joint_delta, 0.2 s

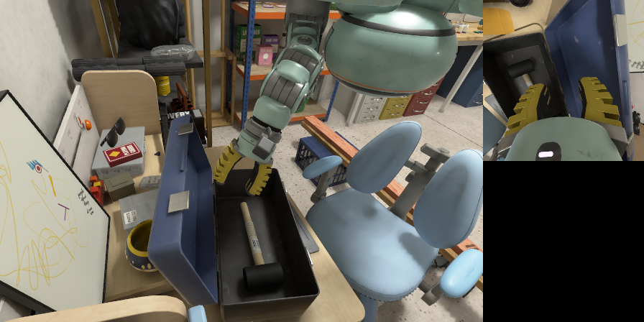R joints -108 26 3 13 -17 -35 156, 187 559 312, 21 43 -88, 83 39 39, 45. Torso joints 471. Camera 41 879 649, 31 -71 -63, -90 -44 6

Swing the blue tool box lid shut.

R480517513487396497431499
